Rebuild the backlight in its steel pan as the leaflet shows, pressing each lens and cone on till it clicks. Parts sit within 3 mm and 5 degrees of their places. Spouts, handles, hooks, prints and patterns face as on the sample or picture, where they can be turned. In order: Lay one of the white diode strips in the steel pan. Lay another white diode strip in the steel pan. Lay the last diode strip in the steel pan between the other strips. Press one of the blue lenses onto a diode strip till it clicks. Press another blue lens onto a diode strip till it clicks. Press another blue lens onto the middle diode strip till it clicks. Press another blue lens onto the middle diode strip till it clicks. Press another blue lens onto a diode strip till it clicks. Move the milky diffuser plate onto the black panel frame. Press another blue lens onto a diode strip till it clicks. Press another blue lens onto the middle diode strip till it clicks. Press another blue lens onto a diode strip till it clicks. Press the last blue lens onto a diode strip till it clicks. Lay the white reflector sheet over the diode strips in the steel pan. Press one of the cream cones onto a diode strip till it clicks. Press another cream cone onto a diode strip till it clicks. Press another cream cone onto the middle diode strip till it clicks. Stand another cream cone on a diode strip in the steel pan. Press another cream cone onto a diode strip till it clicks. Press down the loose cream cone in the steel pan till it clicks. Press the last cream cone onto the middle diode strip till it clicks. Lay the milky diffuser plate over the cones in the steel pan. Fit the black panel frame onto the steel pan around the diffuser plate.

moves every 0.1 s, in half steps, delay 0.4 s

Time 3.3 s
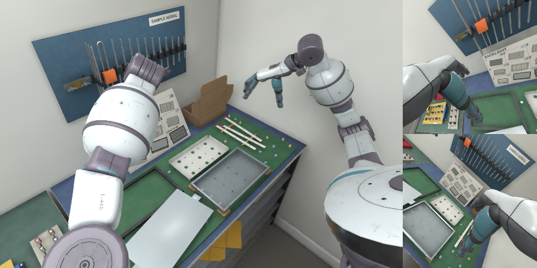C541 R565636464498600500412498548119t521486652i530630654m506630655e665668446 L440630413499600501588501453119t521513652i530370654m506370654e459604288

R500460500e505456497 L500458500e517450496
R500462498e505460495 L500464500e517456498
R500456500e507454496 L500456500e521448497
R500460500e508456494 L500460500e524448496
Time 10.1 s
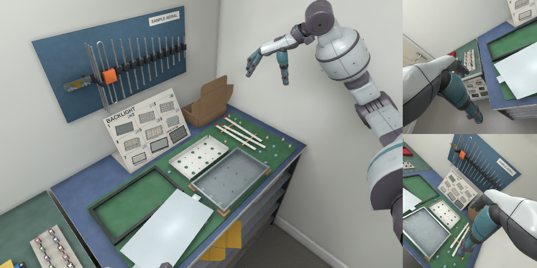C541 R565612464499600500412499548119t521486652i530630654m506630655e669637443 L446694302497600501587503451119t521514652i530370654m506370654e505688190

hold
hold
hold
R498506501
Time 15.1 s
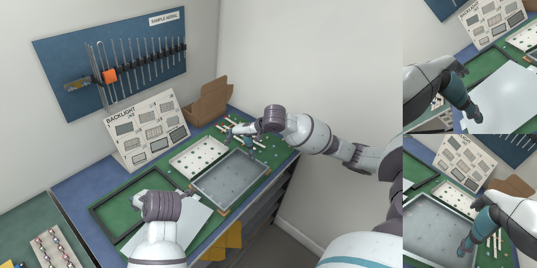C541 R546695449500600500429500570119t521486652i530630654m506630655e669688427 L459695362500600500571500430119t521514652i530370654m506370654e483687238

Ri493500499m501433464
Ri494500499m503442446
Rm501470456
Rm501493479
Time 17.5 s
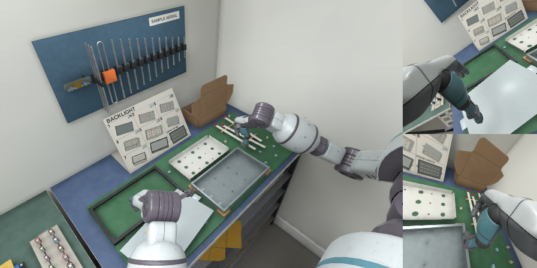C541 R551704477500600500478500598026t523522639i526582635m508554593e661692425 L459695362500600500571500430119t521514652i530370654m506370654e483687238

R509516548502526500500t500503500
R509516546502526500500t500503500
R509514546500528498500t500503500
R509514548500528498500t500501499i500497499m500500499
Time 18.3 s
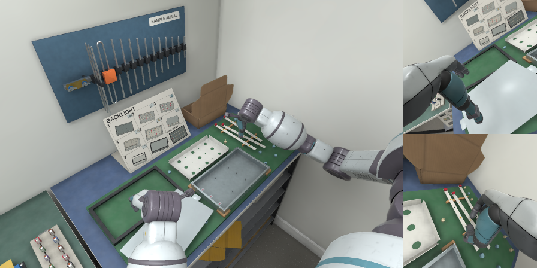C541 R555711498500600499520501598009t524537634i526578635m508554593e649693426 L459695362500600500571500430119t521514652i530370654m506370654e483687238

R509514548502528499500
R509516548502528500500t500501500e466486512
R509516546502526500500
R509514546502526499500
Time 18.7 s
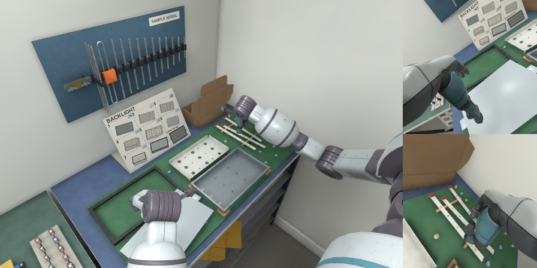C541 R557714508500600499540501592008t524538633i526577635m509554593e642693427 L459695362500600500571500430119t521514652i530370654m506370654e483687238

R508516543500526498500
R506516541500524500500
R507518537502522500500
R505520528502516499500
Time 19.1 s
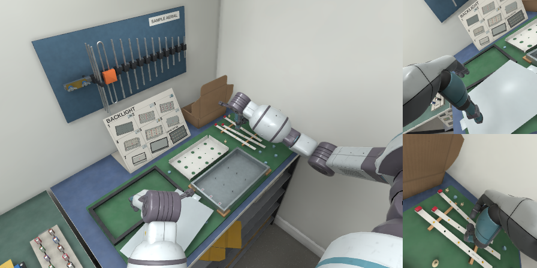C541 R559718519500600499558501581007t524539633i526577635m509554593e634690429 L459695362500600500571500430119t521514652i530370654m506370654e483687238

R504518517502510499500
R502508509
hold
R500500500500500500500
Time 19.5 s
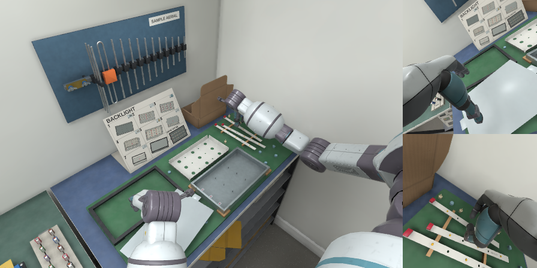C541 R561722528500600499572501569007t524539633i526577635m509554593e625686431 L459695362500600500571500430119t521514652i530370654m506370654e483687238

hold
hold
R501510494
R504520491
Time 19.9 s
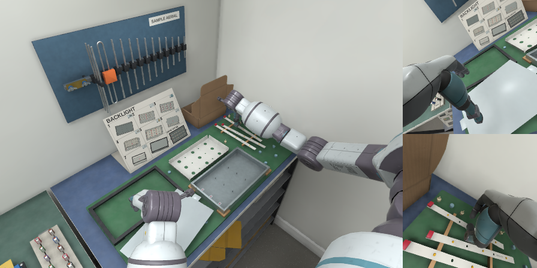C541 R562724530500600500575500566007t524539633i526577635m509554593e622685432 L459695362500600500571500430119t521514652i530370654m506370654e483687238

R504526493
R503524497
R503524497
R500520498
R500510500
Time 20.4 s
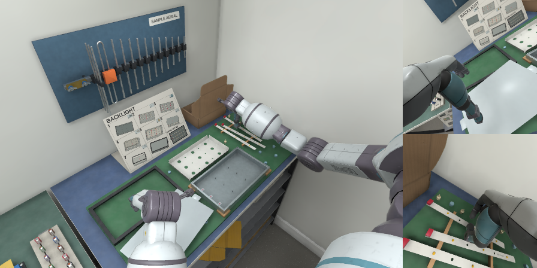C541 R562726529501600500575500566007t524539633i526577635m509554593e623686431 L459695362500600500571500430119t521514652i530370654m506370654e483687238

hold
Rt500501500i500499500
Rt500505500i500495500
hold
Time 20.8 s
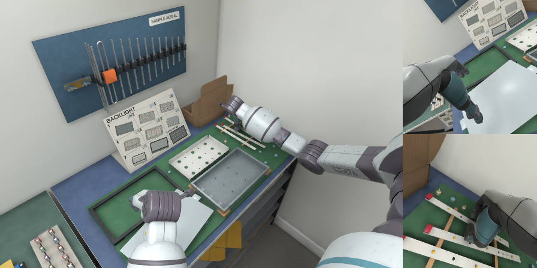C541 R563731529501600500575500566007t524539633i526577635m509554593e623688429 L459695362500600500571500430119t521514652i530370654m506370654e483687238

Ri500495500
R500502500t500499499i500499499m500500499
Rt501501499i501498498m500500497
R500500500t501503499i501497498m500499496
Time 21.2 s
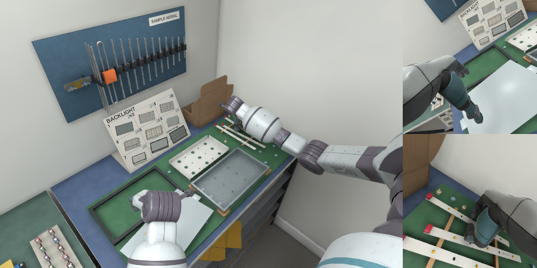C541 R562731529500600500575500566005t524540633i526576635m509554593e623688429 L459695362500600500571500430119t521514652i530370654m506370654e483687238

R498488500t501503499m500500496
R500474500m500500496
R500468500t500502499m500500496
R500470500t500503499i500498500m500500496
R500480500m500500496
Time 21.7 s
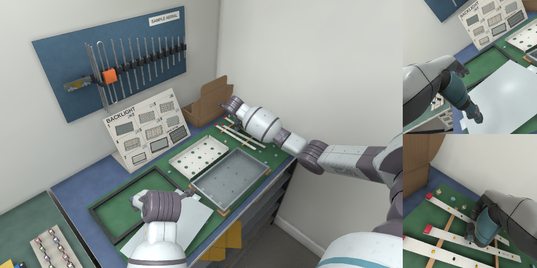C541 R563731529500600500575500566002t524541633i527573635m509554591e624688429 L459695362500600500571500430119t521514652i530370654m506370654e483687238

Re507494506
Rm500501498
Ri500498499
R498498500t500503499
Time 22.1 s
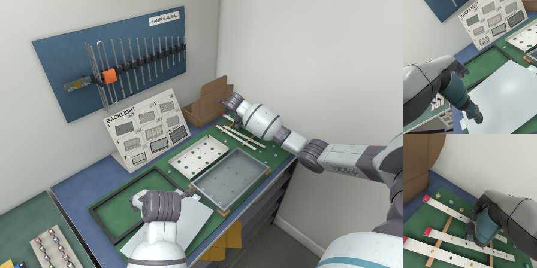C541 R562725528500600500575500566000t524543633i527572634m509554585e624687430 L459695362500600500571500430119t521514652i530370654m506370654e483687238

R496488491500496500500
R491476479502490499500
R483478459503480497500
R475488442503470497500
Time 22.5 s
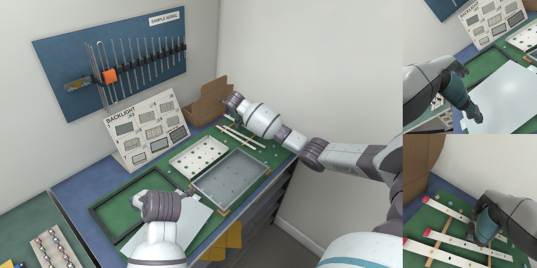C541 R563724529500600500575500566000t524543633i527571635m509555582e624686431 L459695362500600500571500430119t521514652i530370654m506370654e483687238

R473496434503466497500
R472500429505464497500
R471502427505464497500e546522480
R471502427505464497500e545518484
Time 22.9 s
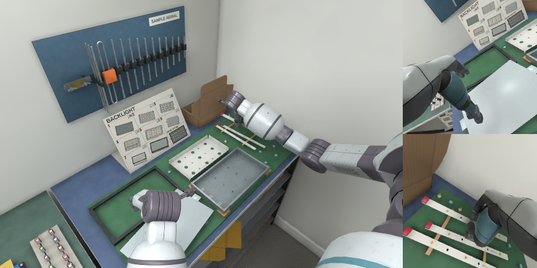C541 R560720524502600501570498572000t524543633i527571634m509555582e627688430 L459695362500600500571500430119t521514652i530370654m506370654e483687238

R470500429505464497500e541514485
R470502429504464499500e539514485
R470500429504464499500e539512485
R472502429504464499500e538510487
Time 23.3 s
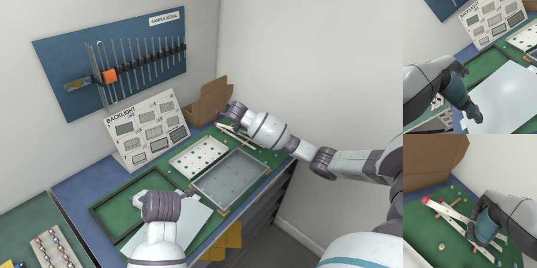C541 R554720509504600506548493587000t524543633i527571634m509555582e637694425 L459695362500600500571500430119t521514652i530370654m506370654e483687238

R472500429506464499500e538506489
R472502429506464501500e538504489
R472500429504464501500
R472500429504464501500
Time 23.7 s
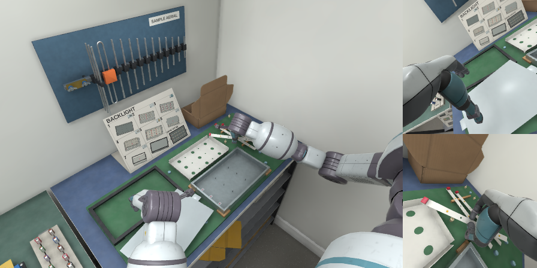C541 R548720493503599512522488597000t524543633i527571634m509555582e646697422 L459695362500600500571500430119t521514652i530370654m506370654e483688238

R472500429505464503500
R472502429505464503500i501497500
R474500430505464503500e533494500
R474502430505464503500t501503499e530490503
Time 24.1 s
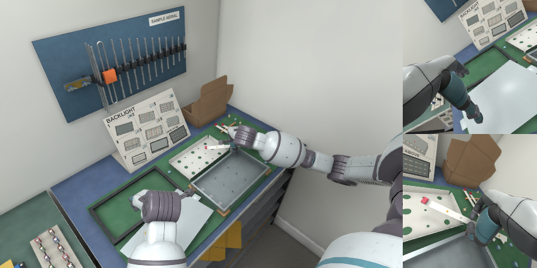C541 R542720478500598517495483598000t524543633i527571634m509555582e654698420 L459695362500600500571500430119t521514652i530370654m506370654e483687238

R474500432505464503500t501504499i500497499
R473500434503464505500
R475506436503466505500
R478510445503470505500
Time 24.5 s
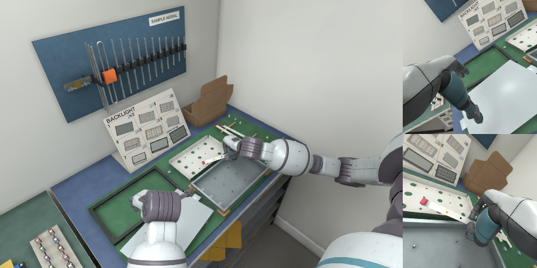C541 R535720462493597521469478592000t524543633i528570635m509555582e660698418 L459695362500600500571500430119t521514652i530370654m506370654e483687238

R483516459503478503500
R489518477501486502500
R494514490
hold
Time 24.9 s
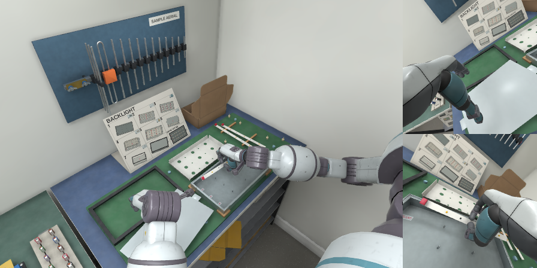C541 R529720448485596523446473580000t524544634i527570635m509555582e665697418 L459695362500600500571500430119t521514652i530370654m506370654e483687238

R500500500
hold
hold
R499502506500502502500e497498503
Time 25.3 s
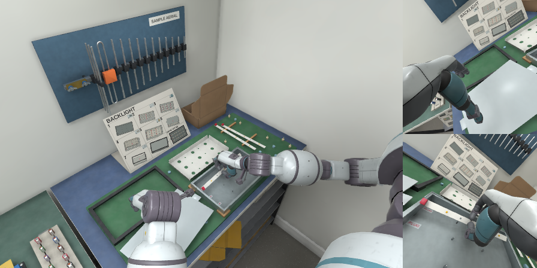C541 R526724441482596523438471573000t524544634i527569635m509555582e668697417 L459695362500600500571500430119t521514652i530370654m506370654e483687238

R495506511500506502500e493500502
R495514511500506500500e491506496
R496520507500504500500
R499526504
R501522502
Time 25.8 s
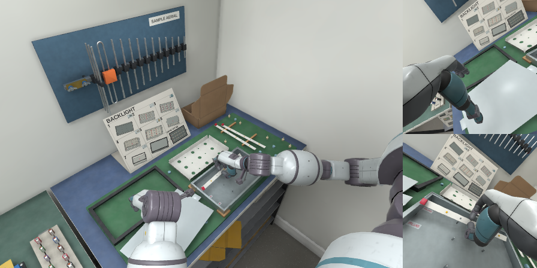C541 R526724442481596522439471573000t524544634i527569635m509555582e668697417 L459695362500600500571500430119t521514652i530370654m506370654e483687238

R502518500
R500514500t500504498
Rt500502499i500500499m500499502
Rt500499499i499504500m500499507
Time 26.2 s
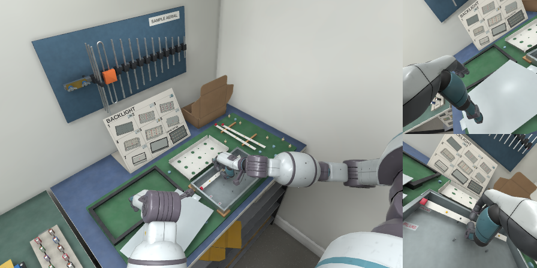C541 R526728443482596523441471575000t524544634i527569635m509555582e667699416 L459695362500600500571500430119t521514652i530370654m506370654e483687238

Rt500496500i499506501m500500508
Ri499506501m500500503
R500502502t500495500i499506501m500500503
Ri499505501m500500503
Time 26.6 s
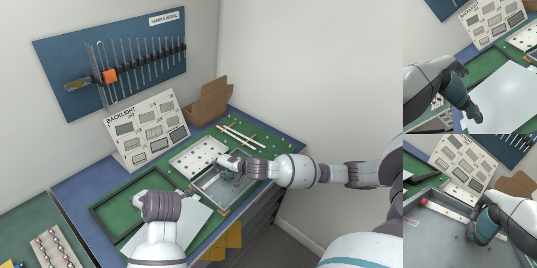C541 R526731443482596523441471575000t524544633i527570635m509555583e667699415 L459695362500600500571500430119t521514652i530370654m506370654e483687238

Rt501497501i499506502
Rt501497501m500500502
Ri499506502
Rt500498501i499506502
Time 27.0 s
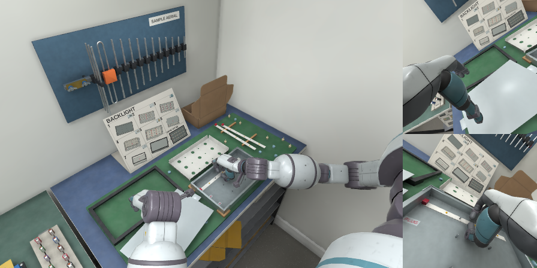C541 R526731443482596523441471575002t524542633i527573634m509554589e667699415 L459695362500600500571500430119t521514652i530370654m506370654e483687238

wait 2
R497486503t500497501i499508502
R500466508498502500500
R508456525497512497500t500499500i499504501e486490517
R519458542495524495500t500501500i500497500e480492516
R525474556493532494500i501495499e475500508
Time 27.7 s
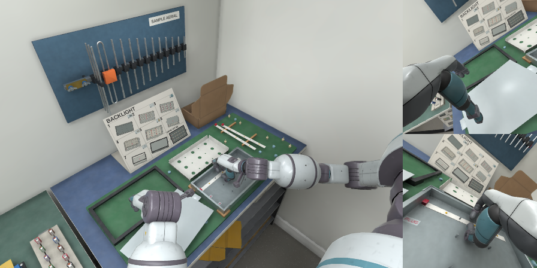C541 R526730443481596523441471575004t524540633i527575635m509554593e667699415 L459695362500600500571500430119t521514652i530370654m506370654e483687238

R528490562493536496500e475504502
R529500565493536496500
R531500567493536496500
R531500567491538496500
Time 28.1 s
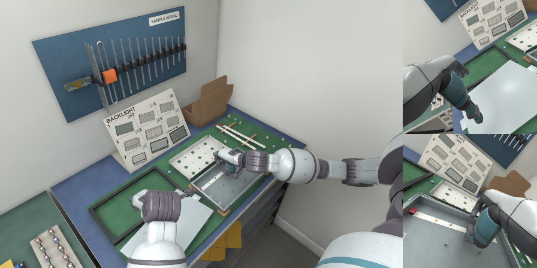C541 R528722448485596522448473581010t524538633i526582636m509554593e665698417 L459695362500600500571500430119t521514652i530370654m506370654e483687238

R529500565491538496500
R529500567493536496500e467500508
R531502567493536496500e470496511
R533500568492538498500e467496510
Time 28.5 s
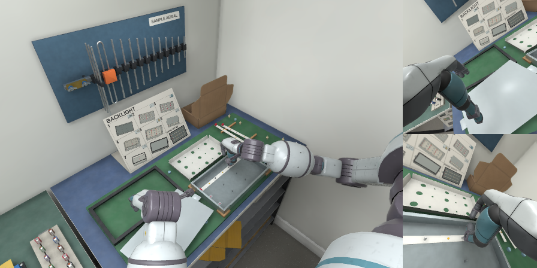C541 R535721462493598519471480593007t524539634i527578636m509554593e660699418 L459695362500600500571500430119t521514652i530370654m506370654e483687238

R531498567492538500500e467496508
R531500565492536500500
R531500565492536500500
R533500566492536500500
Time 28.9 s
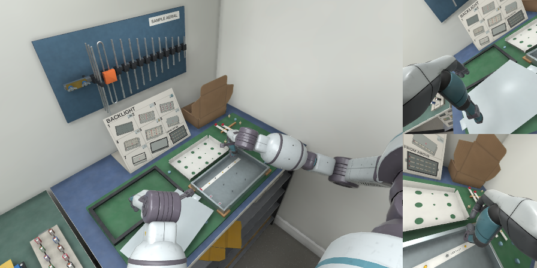C541 R542721476499599513497487599007t524539634i527578636m509554593e653699419 L459695362500600500571500430119t521514652i530370654m506370654e483688238

R533500568494536501500
R531500565493536502500
R531500565493536502500e468482521
R530502561495534503500
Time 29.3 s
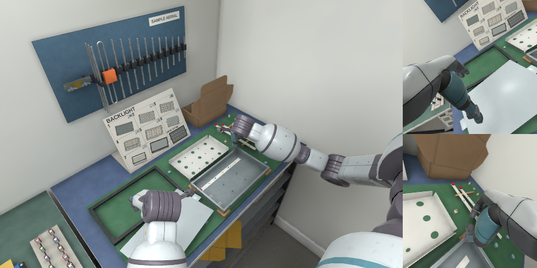C541 R549721490501600505525495597007t524539634i527578635m509554593e646698420 L459695362500600500571500430119t521514652i530370654m506370654e483687238

R527504556495530503500
R521510540496522501500
R512512526498514501500
R505510512
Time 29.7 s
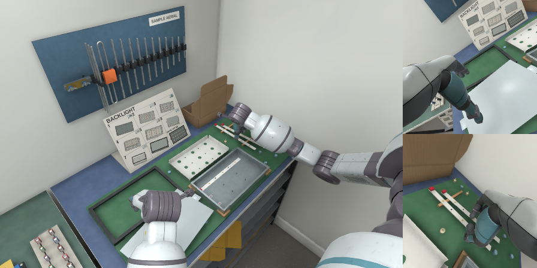C541 R556721505499600499550502586007t524539634i527578635m509554593e638696424 L459695362500600500571500430119t521514652i530370654m506370654e483687238

R503502503502502500500
hold
R500500500
R498502500
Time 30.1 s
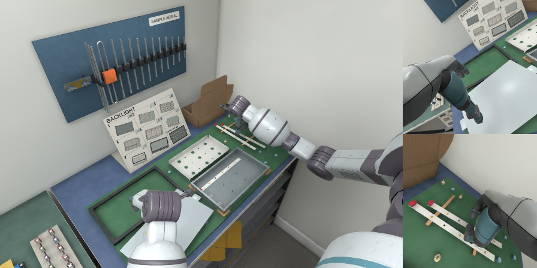C541 R560723514497600495565506576007t524539634i527578635m509554593e633693426 L459695362500600500571500430119t521514652i530370654m506370654e483687238

R499510496
R502520492
R502524492
R501524494
